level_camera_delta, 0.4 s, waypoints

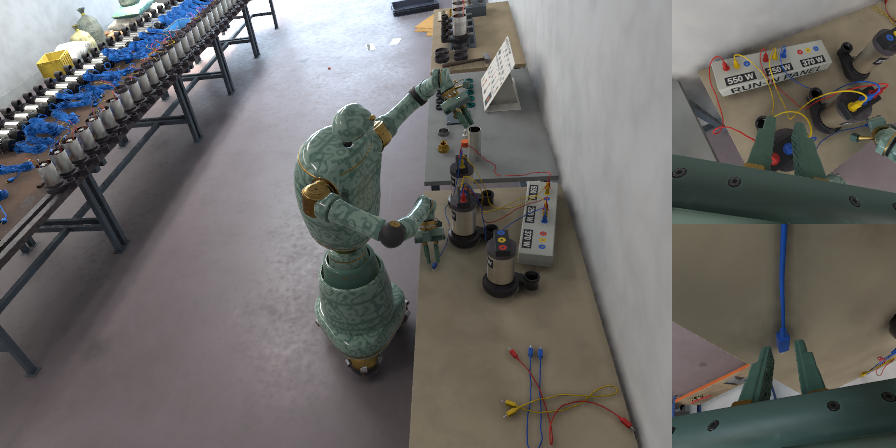R 143 1400 1504, 2 79 -61, 94 -22 -26, 25. L 355 1041 1879, 40 77 -50, -78 -1 -63, 20. Base. Camera 1428, -10 61 79, 99 17 0

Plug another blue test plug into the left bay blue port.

R500509496500500500500 L500500500 B500500500
